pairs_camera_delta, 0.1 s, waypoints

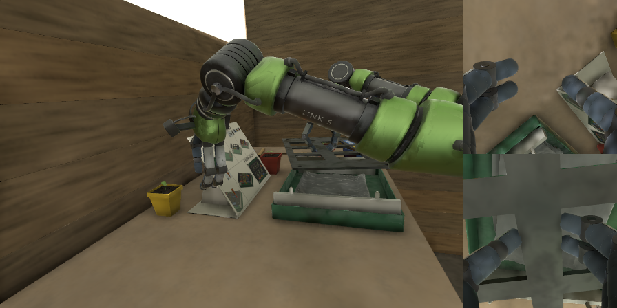R 301 -22 856, 11 97 22, 98 -7 -16, 32, tips 0 -24 145, 12 25 146, -12 25 146. L -57 42 531, -12 87 47, -45 -47 75, 41, tips 0 29 145, 12 -28 147, -12 -28 147. Base. Camera 356, -9 -97 -22

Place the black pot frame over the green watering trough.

R: position x=+19 y=+10 z=-2 rotation rx=+0.8 ry=+6.9 rz=+1.1 grip=-15 thumb thumb_x=+0 thumb_y=+20 thumb_z=-7 index index_x=+0 index_y=-19 index_z=-6 middle middle_x=+0 middle_y=-19 middle_z=-6 | L: position x=+0 y=+0 z=-1 rotation rx=+0.1 ry=+0.0 rz=+0.0 grip=+1 thumb thumb_x=+0 thumb_y=+0 thumb_z=+0 index index_x=+0 index_y=+0 index_z=+0 middle middle_x=+0 middle_y=+0 middle_z=+0 | base forward=+0 left=+1 turn_left=+0.0
